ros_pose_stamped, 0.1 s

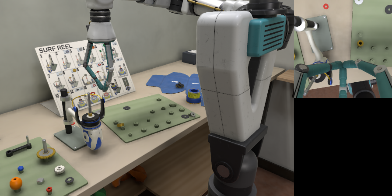R 437 69 190, 1 0 -100, -66 -75 -1, 0, tips 0 -7 200, 5 3 201, -5 3 200. Camera -204 550 486, 63 -67 -39, -73 -69 1
pose: {position: {x: 0.4371, y: 0.0691, z: 0.1900}, orientation: {x: -0.936, y: 0.352, z: -0.003, w: 0.003}}
gripper: {position: 0.0000}
thumb: {thumb_x: 0.0000, thumb_y: -0.0069, thumb_z: 0.1999}
index: {index_x: 0.0054, index_y: 0.0029, index_z: 0.2005}
middle: {middle_x: -0.0052, middle_y: 0.0030, middle_z: 0.2003}

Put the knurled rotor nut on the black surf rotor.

pose: {position: {x: 0.4371, y: 0.0641, z: 0.1841}, orientation: {x: -0.944, y: 0.331, z: -0.002, w: 0.003}}
gripper: {position: 0.0063}
thumb: {thumb_x: 0.0000, thumb_y: -0.0129, thumb_z: 0.1999}
index: {index_x: 0.0094, index_y: 0.0059, index_z: 0.1995}
middle: {middle_x: -0.0102, middle_y: 0.0060, middle_z: 0.1993}
